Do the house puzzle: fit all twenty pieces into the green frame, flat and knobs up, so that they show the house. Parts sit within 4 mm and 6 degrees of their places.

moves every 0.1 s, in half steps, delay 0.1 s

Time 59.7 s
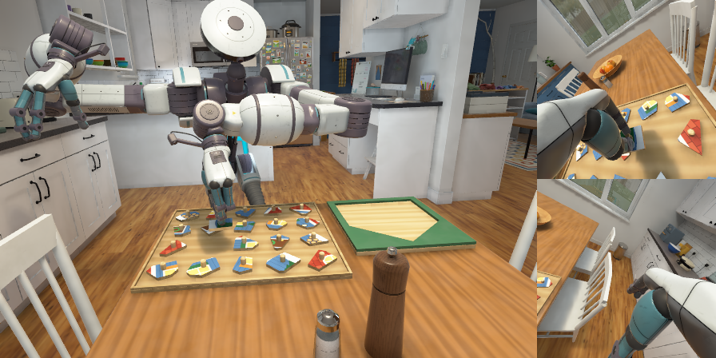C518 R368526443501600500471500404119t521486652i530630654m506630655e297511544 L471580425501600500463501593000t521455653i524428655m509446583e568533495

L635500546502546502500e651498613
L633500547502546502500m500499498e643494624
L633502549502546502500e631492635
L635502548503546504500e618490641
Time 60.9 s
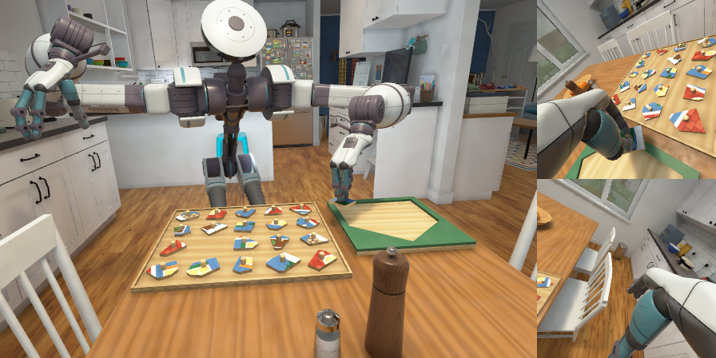C518 R369526443501600500471500404119t521486652i530630654m506630655e297511544 L555580454501600499558500581000t521455653i524428655m509445579e631526571

L634502544502546502500
L633502547502546502500e506500544
L628502544502544500500e504498532
L619502539502540500500e503496516
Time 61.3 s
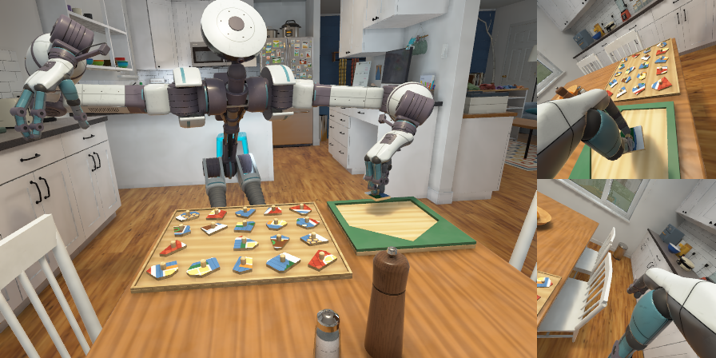C518 R369526443501600500471500404119t521486652i530630654m506630655e297511544 L583580464500600499582501558000t521455653i524428655m509445579e634527585

L598514533504534499500
L576520525504526499500
L548530516504516499500
L526536509504508499500
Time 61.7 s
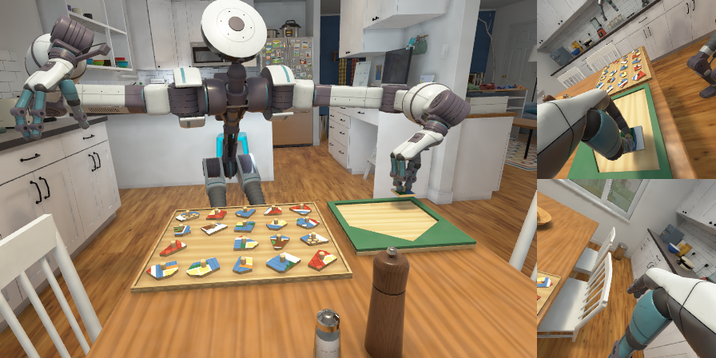C518 R369526443500600500471500404119t521486652i530630654m506630655e297511544 L604582471500600499593501536000t521455653i524428655m509445579e634527588

L511530504502504498500
L504516499
L500506500
hold
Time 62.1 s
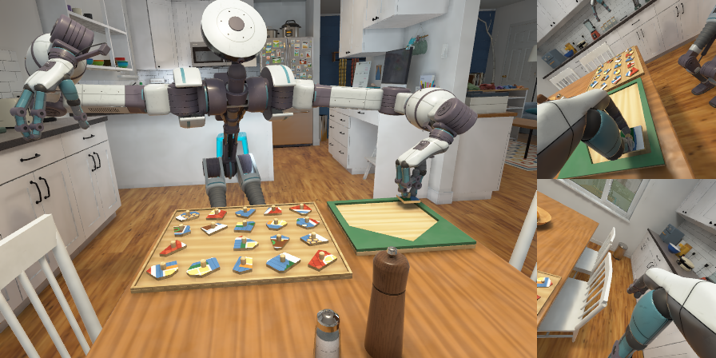C518 R369526443500600500471500404119t521486652i530630654m506630655e297511544 L607587472500600500595500532000t521455653i524428655m509445579e634529587

hold
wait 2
L500504502
L501506504500498500500
L501508506
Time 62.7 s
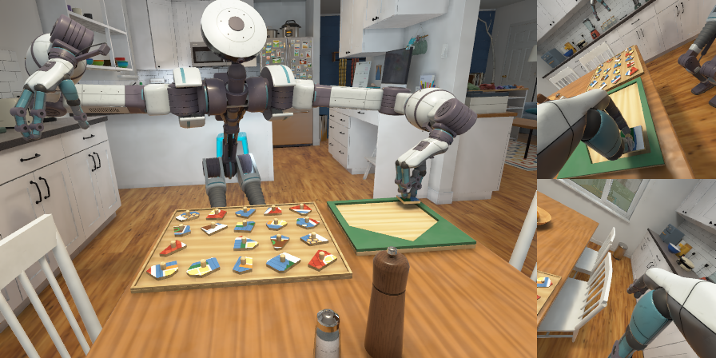C518 R369526443500600500471500404119t521486652i530630654m506630655e297511544 L607588472500600500595500532000t521455653i524428655m509445579e634529587

L501508506500498500500
L501510504
L500510502
L500510502
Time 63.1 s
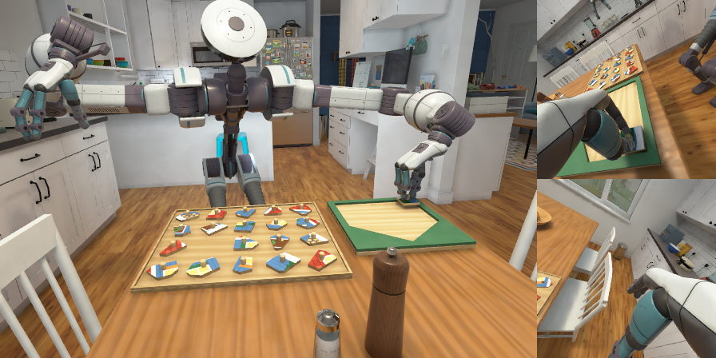C518 R369526443500600500471500404119t521486652i530630654m506630655e297511544 L607590473500600500594500534000t521455653i524428655m509445579e634529588

L502510502
L502508502
L502504502
L503502504
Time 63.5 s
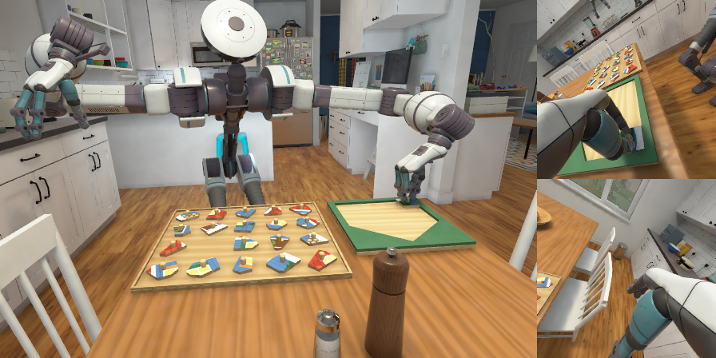C518 R369526443500600500471500404119t521486652i530630654m506630655e297511544 L608592473500600500594500534000t521455653i524428655m509445579e634530589

hold
hold
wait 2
L500500502t501496499i500504499
L500498502t500501500i500501500
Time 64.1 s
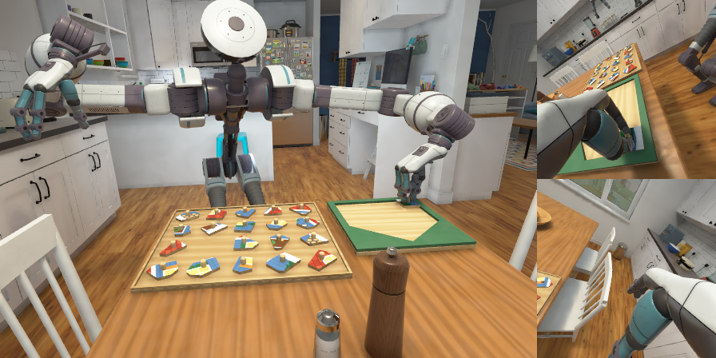C518 R369526443500600500471500404119t521486652i530630654m506630655e297511544 L608592473500600500594500534000t521455653i524427655m509445579e634530589

Li500499500
Lt500501500
Lt500501500i500499500
L500498500
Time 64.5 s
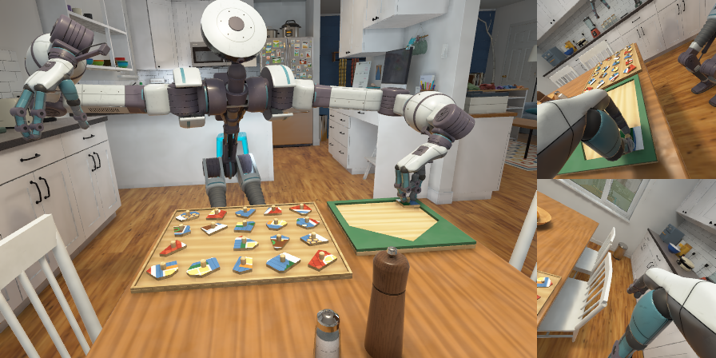C518 R369526443500600500471500404119t521486652i530630654m506630655e297511544 L608592474500600500594500534001t521457653i524426655m509445579e634530589

L500496500t500505500i499495500m500500501
L500492500t500506500i499494500m500502504
L500478500t501506500m500501509e500490502
L500462498i500498500m500501507e501484496
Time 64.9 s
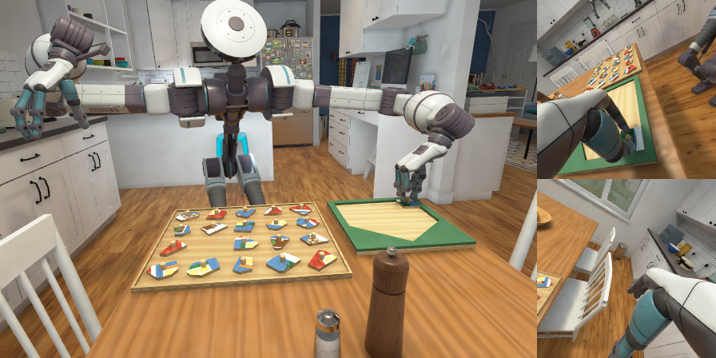C518 R369526443500600500471500404119t521486652i530630654m506630655e297511544 L608591474500600500594500534006t520460653i523422655m509445580e634530589

L493452493m500500503e501484494
L479454484m500500503e499490484
L452468462e496498466
L425488445m500500503e491504443
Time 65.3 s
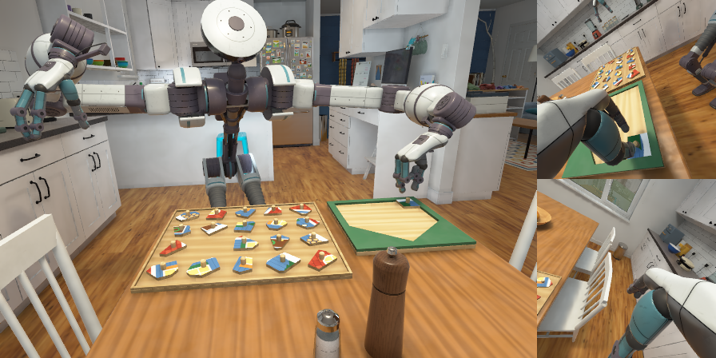C518 R369526443500600500471500404119t521486652i530630654m506630655e297511544 L606582472500600500594500534010t521464653i523420655m509447587e634527588

L404500430m500500503e487510427
L396498422m500500503e482506416
L394500420e477508411
L394500420m500499502e473508411
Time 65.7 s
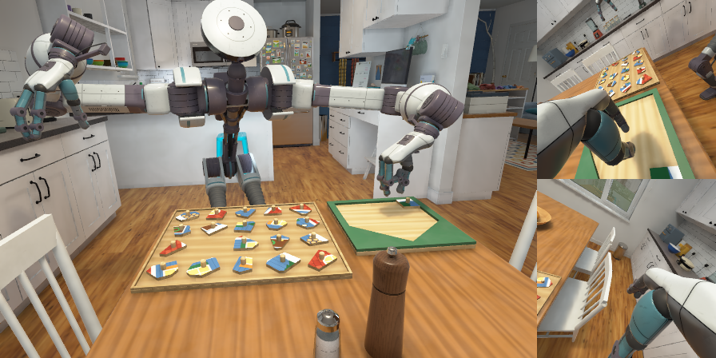C518 R369526443500600500471500404119t521486652i530630654m506630655e297511544 L588580459500600501594499534010t521464653i523420655m509447591e631528573

L394500422e466510407
L394500420e463508407
L394500420e456506404
L394502420e452504407
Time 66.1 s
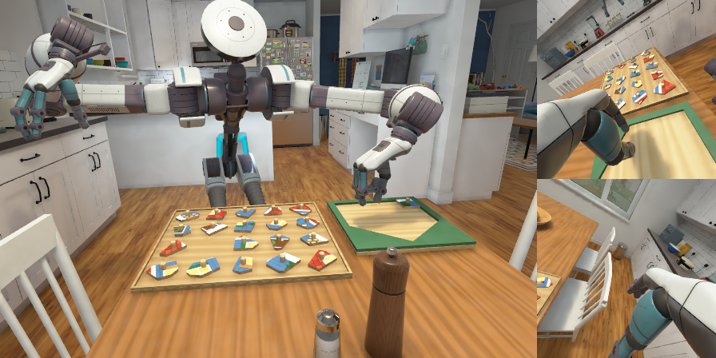C518 R369526443500600500471500404119t521486652i530630654m506630655e297511544 L565580442500600501594500533011t521464653i523420655m509446593e624530553

L394500420e446502408
L394500420e440502407
L394498420e434500408
L394502422e428502409
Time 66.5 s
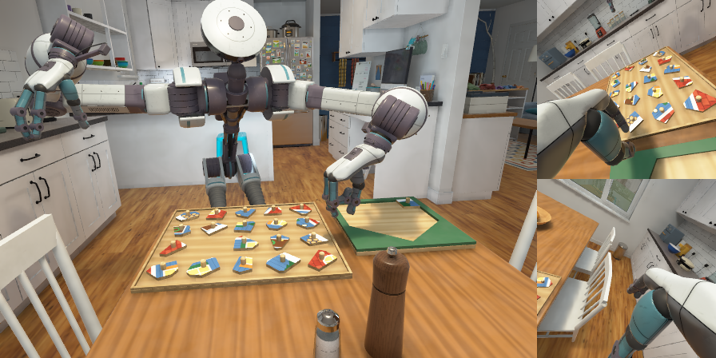C518 R369526443500600500471500404119t521486652i530630654m506630655e297511544 L543580425500600501594500533011t521464653i523420655m509446593e613530532

L396502422e426498416
L398502423e420498419
L408506430e422504429
L422516439e431506444
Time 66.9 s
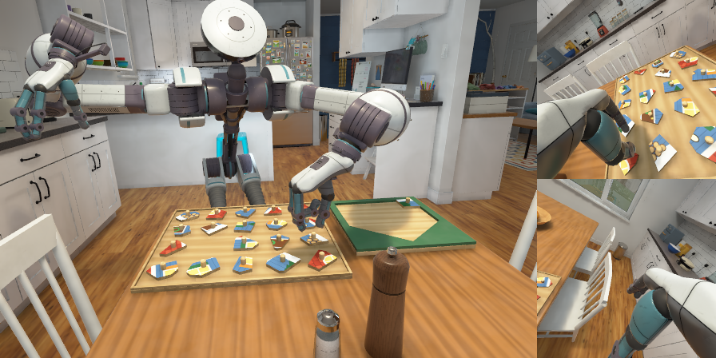C518 R369526443500600500471500404119t521486652i530630654m506630655e297511544 L520581409500600501594500533011t521464653i523420655m509446593e596530514

L445526457498498498500
L464528472
L483522485
L495512493
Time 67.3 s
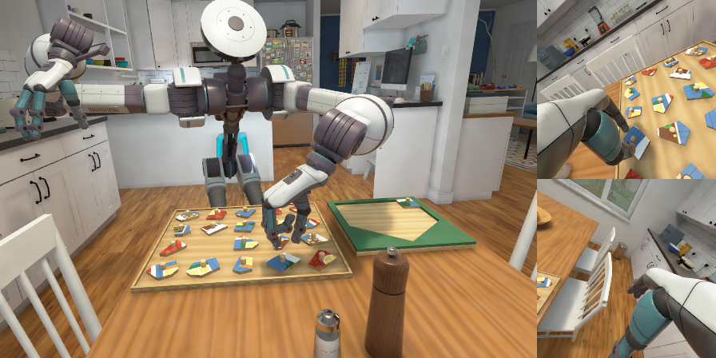C518 R369526443500600500471500404119t521486652i530630654m506630655e297511544 L507585400501600501594499534011t521464653i523420655m509446593e584531504

hold
hold
L500502500
hold
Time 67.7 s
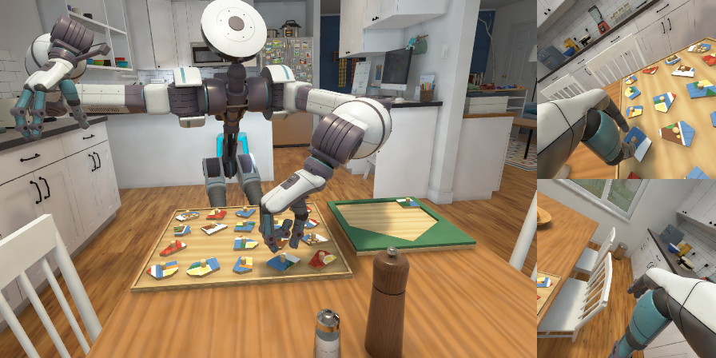C518 R369526443500600500471500404119t521486652i530630654m506630655e297511544 L507586399500600500594499534011t521464653i523420655m509446593e583532503

hold
hold
L498508502
L496516503t500499500i500502500
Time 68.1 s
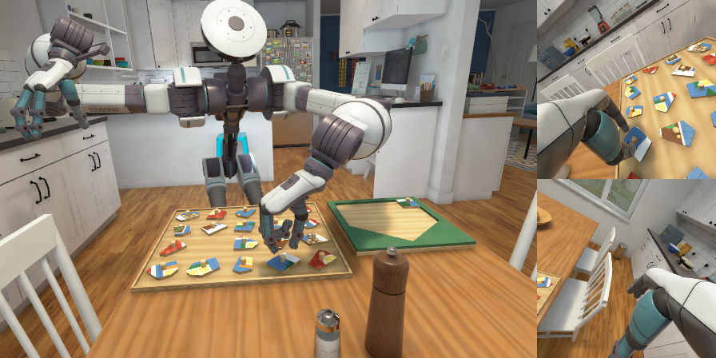C518 R369526443500600500471500404119t521486652i530630654m506630655e297511544 L507587399500600500594500534011t521464653i523420655m509446593e583533503

L496524503t500496500i500505500
L498524500i500505500
L500522500t500496500i501506500
L500516500t500496500i501506500
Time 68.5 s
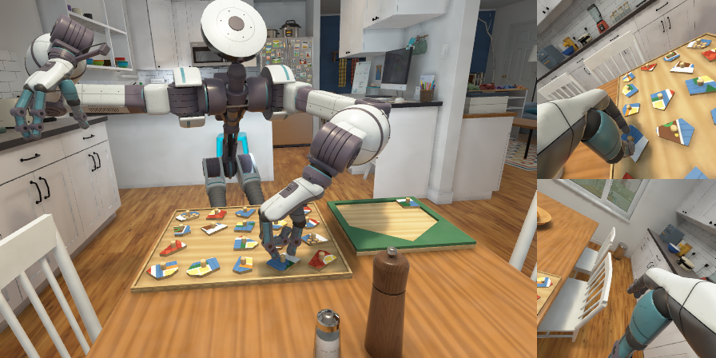C518 R369526443500600500471500404119t521486652i530630654m506630655e297511544 L506592399500600500594499534005t521460653i524424655m509446593e583535504

L500512500i501506500
L500508500t500496500i501506500
Lt500499499i500503499
Lt501495498i501505497m500500497
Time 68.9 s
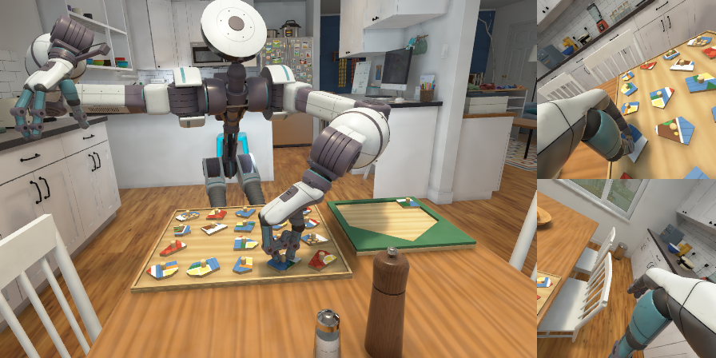C518 R369526443500600500471500404119t521486652i530630654m506630655e297511544 L506593399500600500594500534001t521458654i524429656m509446593e582537504

Lt501491497i501508496m500501496
L502500500
L500480502i501508498m500500496e504484499
L502458502m500500496e509472502
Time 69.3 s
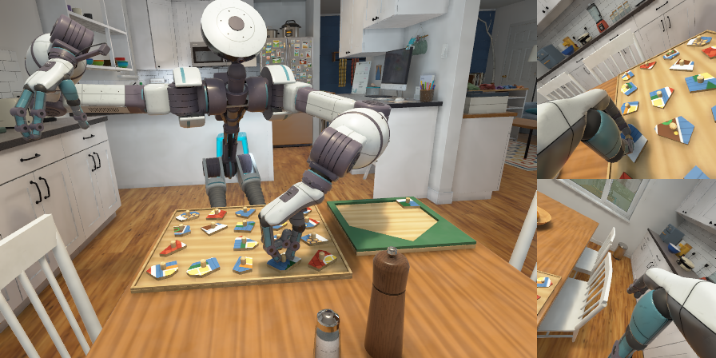C518 R369526443500600500471500404119t521486652i530630654m506630655e297511544 L506593399500600500594500534000t521457653i524430654m509447589e582537504

L509444506500498500500m500500496e516468507
L521444516500494500500m500500496e530472519
L548462542500486500500e563480545
L579484565500480502500m500500496e593488576
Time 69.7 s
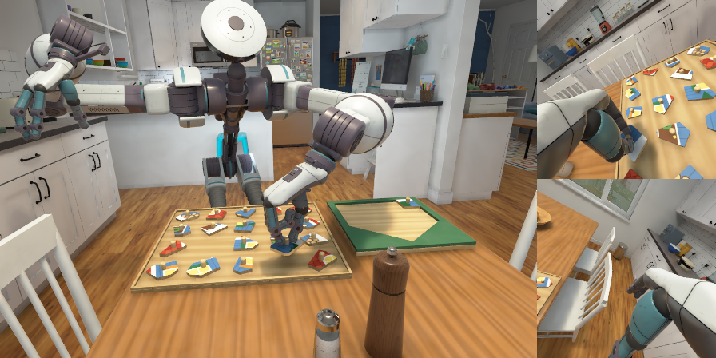C518 R369526443501600500471500404119t521486652i530630654m506630655e297511544 L509582402501600500593499537000t522457653i524429655m509446584e586531505

L603498583500474502500e608492600
L610498591500472502500m500499497e607492615
L613500595502470502500e600490624
L611502593502470502500e588490624
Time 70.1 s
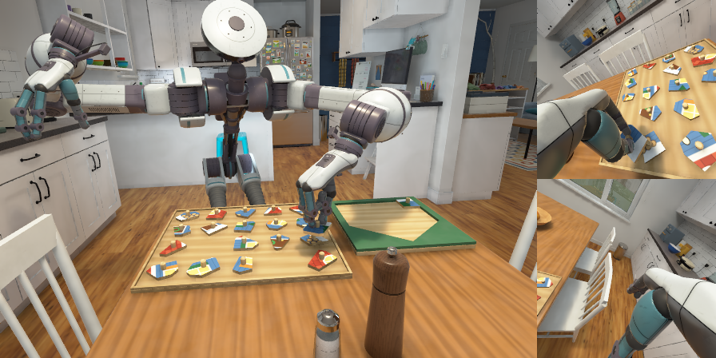C518 R369526443501600500471500404119t521486652i530630654m506630655e297511544 L530581419500600499584500554000t522457653i524430655m509446580e607528525

L611502593502470500500m500499498e578490628
L613500593502470500500e569488632
L613498593502470500500e559488633
L612498591502470500500e549488633
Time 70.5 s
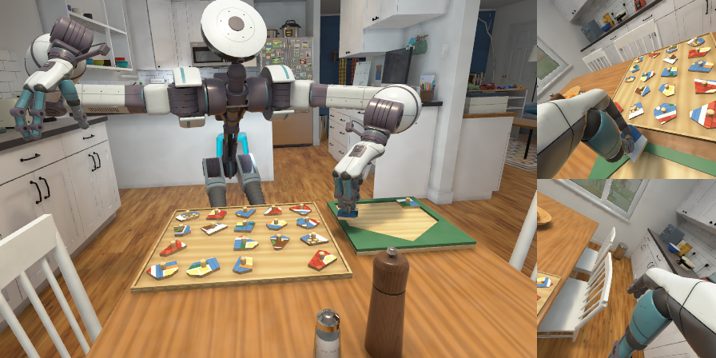C518 R369526443501600500471500404119t521486652i530630654m506630655e297511544 L554582438500600500570500572000t522457653i524430655m509444578e624526552

L610500591502472502500e539490633
L610500591502472500500e531488635
L606500588500472500500e522486628
L598502582500474500500e514486619
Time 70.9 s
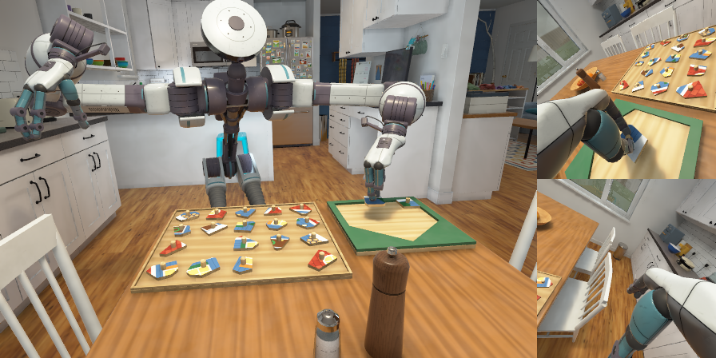C518 R369526443501600500471500404119t521486652i530630654m506630655e297511544 L578581458500600500553500585000t522457653i524430655m509444578e633524581

L581510566502478500500
L562520550502484500500
L538530530502490500500
L521534516502494500500
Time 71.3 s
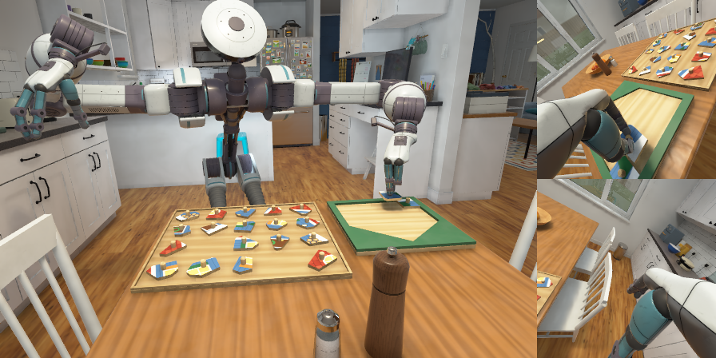C518 R369526443501600500471500404119t521486652i530630654m506630655e297511544 L594584471500600499540501592000t522457653i524430655m509444578e635522602

L507528507
L502516502
hold
hold
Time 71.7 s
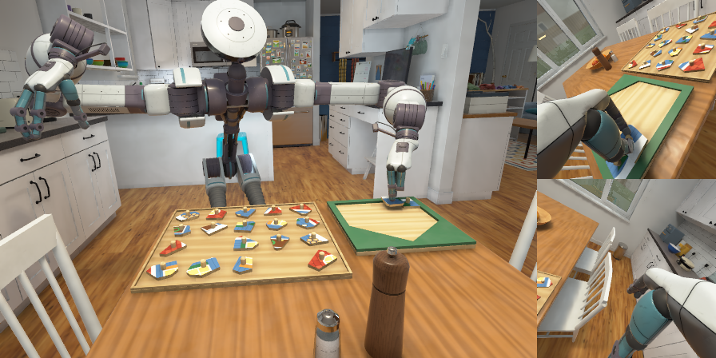C518 R369526443500600500471500404119t521486652i530630654m506630655e297511544 L595589472500600500539500592000t522457653i524430655m509444578e635523604

hold
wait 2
L497502496500508500500
L497502492498514500500
L497506494500512500500
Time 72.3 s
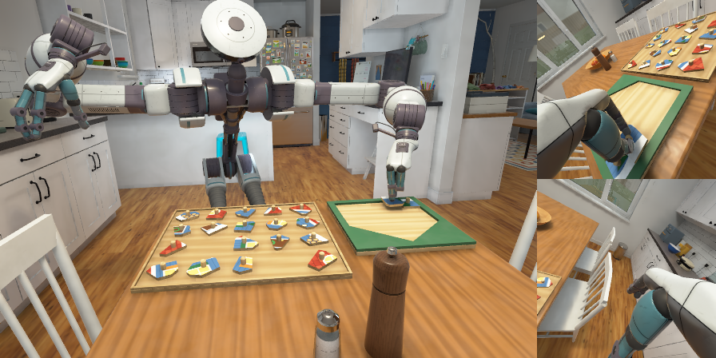C518 R369526443500600500471500404119t521486652i530630654m506630655e297511544 L595589472500600500540500591000t522457653i524430655m509444578e635523604

L500510498
L502510500500500500500
L502510502
hold
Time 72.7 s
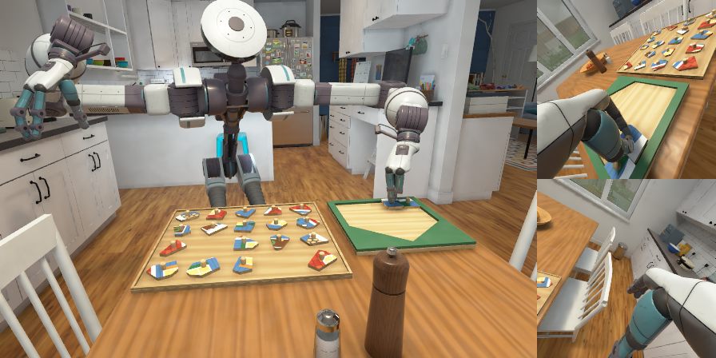C518 R369526443500600500471500404119t521486652i530630654m506630655e297511544 L595591471500600500545500589000t522457653i524430655m509444578e635524602

L503504504
L503502504
hold
hold
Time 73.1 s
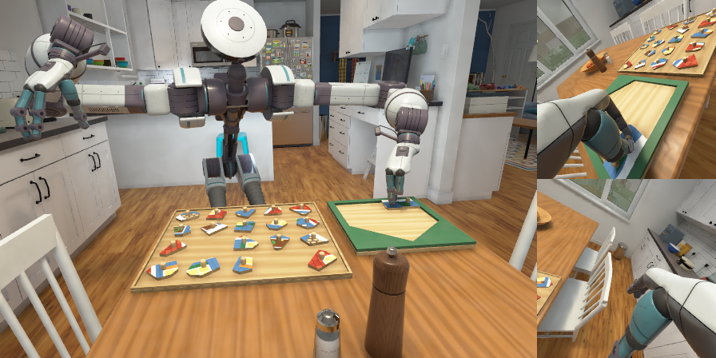C518 R369526443500600500471500404119t521486652i530630654m506630655e297511544 L595592472500600500545500589000t521457653i524429655m509444578e635524603

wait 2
Lt501496499i501504499
L502498500t500501500i500501500
Li500499500
L500498500t500501500
Lt500501500i500499500
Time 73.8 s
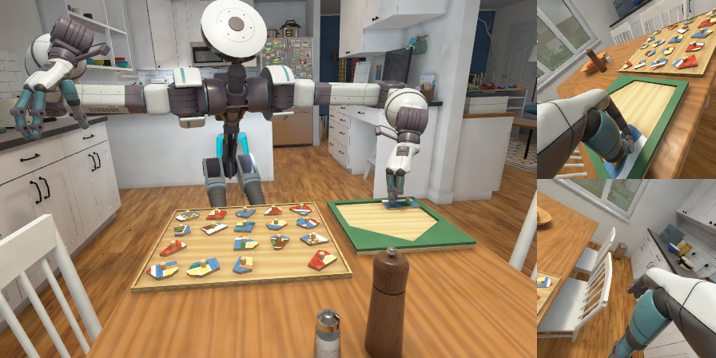C518 R369526443500600500471500404119t521486652i530630654m506630655e297511544 L595592472500600500545500589002t521459653i524428655m509444578e635524603

Lt500501500i500499500
L500496500t500505500i499495500m500500501
L500492500t500506500i499492499m500500502
L500478500t500504500m500501509
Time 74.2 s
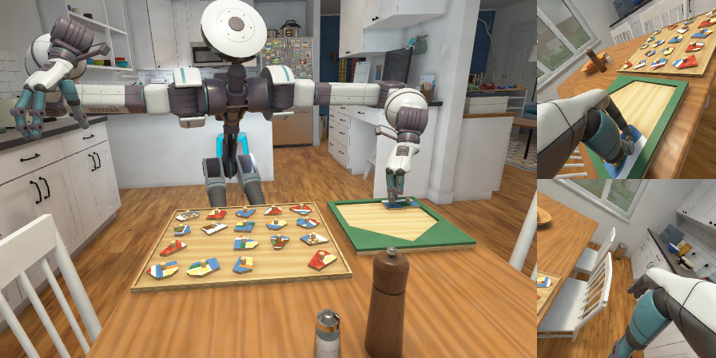C518 R369526443500600500471500404119t521486652i530630654m506630655e297511544 L595591472500600500545500589005t521460653i524426655m509444578e635524603

L498466500m500501506
L489458498500502500500m500501509
L475460495500506500500i500500501m500500507
L443474486500514500500e500492467
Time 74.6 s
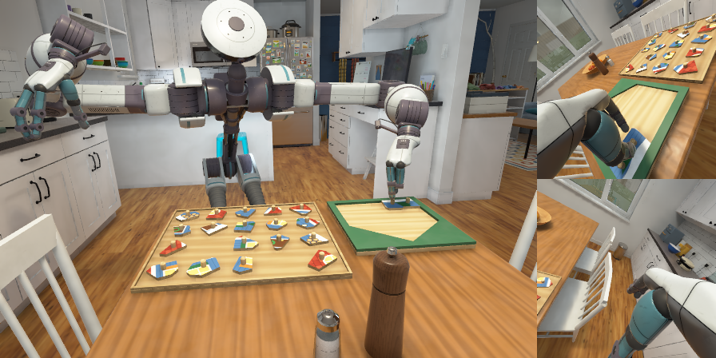C518 R369526443500600500471500404119t521486652i530630654m506630655e297511544 L595585472500600500545500589012t521464653i523419654m509446586e635523604

L409488480500522500500e498496443
L386498476502528500500m499500502e496504425
L375502474502530500500e495508418
L371500473500532502500
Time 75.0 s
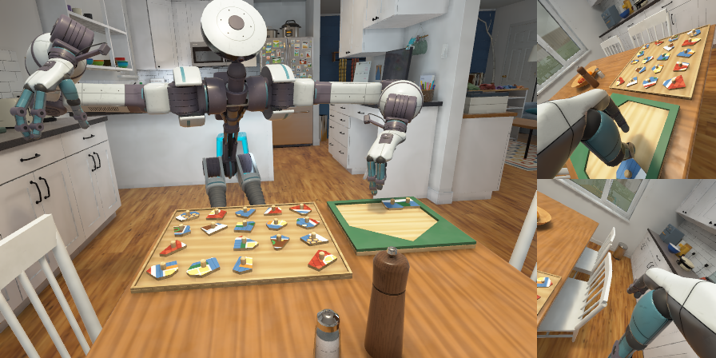C518 R369526443500600500471500404119t521486652i530630654m506630655e297510544 L578581468500600500558500582012t521464653i523419655m509446592e635522593

L371498473500532502500
L371500473500530502500e480510400
L371500473500530500500e472508393
L371500473498532500500e466510392
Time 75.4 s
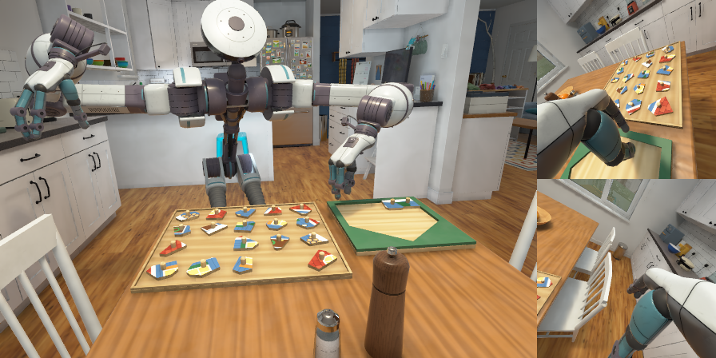C518 R369526443500600500471500404119t521486652i530630654m506630655e297511544 L550582463500600500575499567011t521464653i523419655m508446593e632525573

L371502473500532502500e459510390
L371500473500530502500e453508389
L371500473500530500500e445512388
L371500473498530500500e437510390
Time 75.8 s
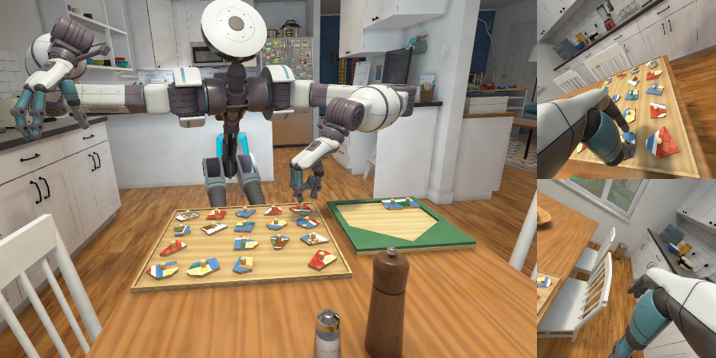C518 R369526443500600500471500404119t521486652i530630654m506630655e297511544 L523582457500600501588499548011t521464653i523419655m508446593e623526550

L371500473498530502500e432510395
L373500473500532502500e424512396
L373500473500532500500e414510396
L371500473498530500500e409508401
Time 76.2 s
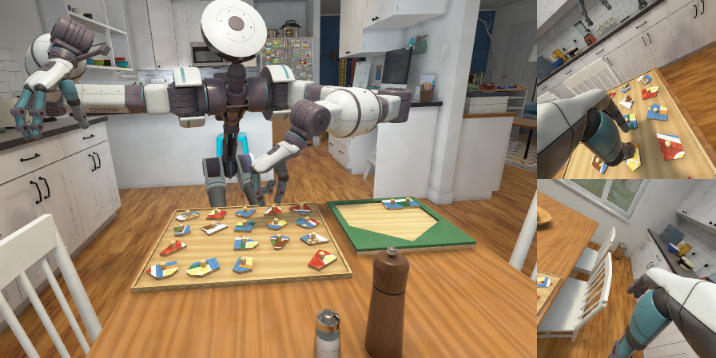C518 R369526443500600500471500404119t521486652i530630654m506630655e297511544 L496582451500600500596500527011t521464653i523419655m508446593e608528527

L375502474498530500500e404508408
L388508478500526500500e409514423
L405516481500522502500e418520440
L432524486498516502500e440520460
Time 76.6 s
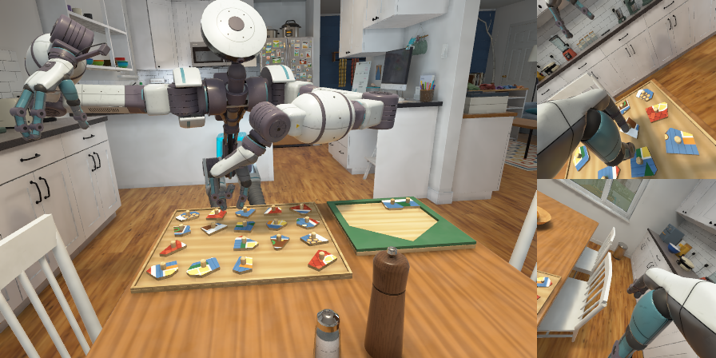C518 R369526443500600500471500404119t521486652i530630654m506630655e297511544 L470582446501600500600499505011t521464653i523419655m508446593e588530507

L457528490498510500500e459520475
L479522496498506500500e479512488
L492512499
L498502498
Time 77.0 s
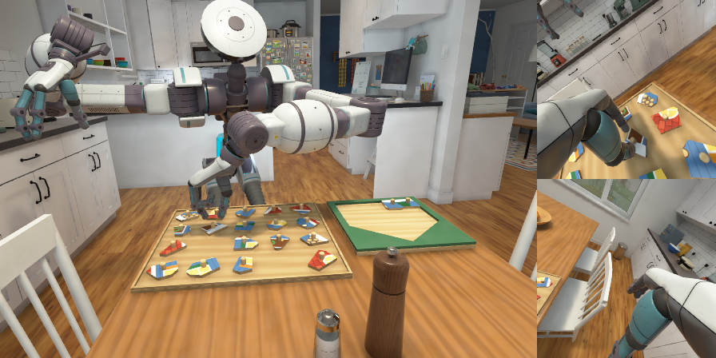C518 R369526443500600500471500404119t521486652i530630654m506630655e297511544 L459588444501600501600499496011t521464653i523419655m508446593e578534501

hold
L500500500
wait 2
L500508500
L500514500i500503500
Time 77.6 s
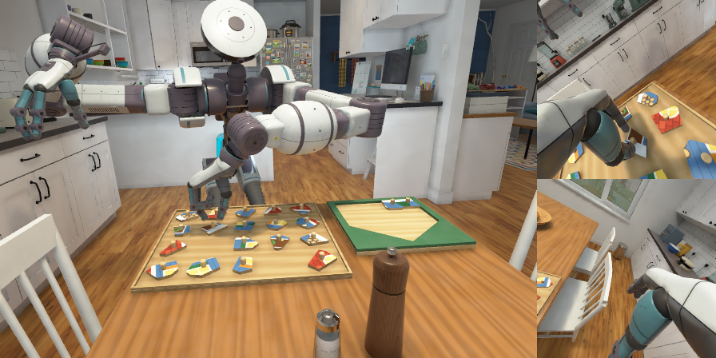C518 R369526443500600500471500404119t521486652i530630654m506630655e297511544 L459588444500600500600500496011t521464653i523419655m508446593e578534501

L502520500t500496501i500506500
L502518500i500507500
L500518500t500496500i501507499
L500514500t500494500i501507500
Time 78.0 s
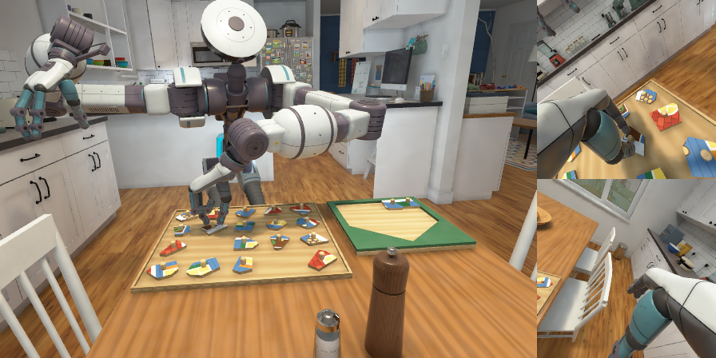C518 R369526443500600500471500404119t521486652i530630654m506630655e297511544 L459591444500600500600500496006t521462654i524424655m508446593e578536501

L500510502t500494500i501506500
L500506500t500495500i501505500
Lt501497498i501504498m500500499
Lt501494497i501507497m501500497
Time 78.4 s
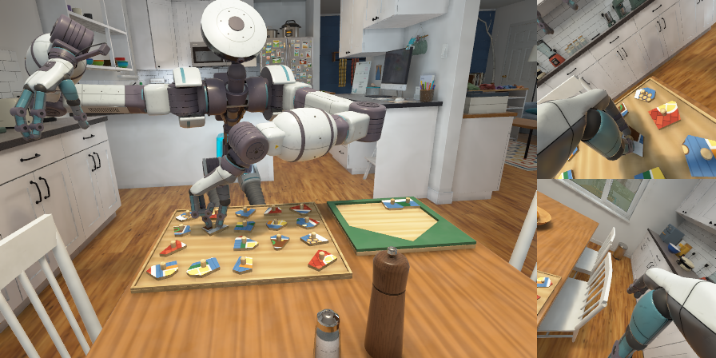C518 R369526443500600500471500404119t521486652i530630654m506630655e297511544 L459593444500600500600500496000t521458654i524429656m508446593e578538501

Lt501490496i501509496m501501496
L500500502t501490497m500500496
L500480502m500500496
L502460500m500500496e504474497
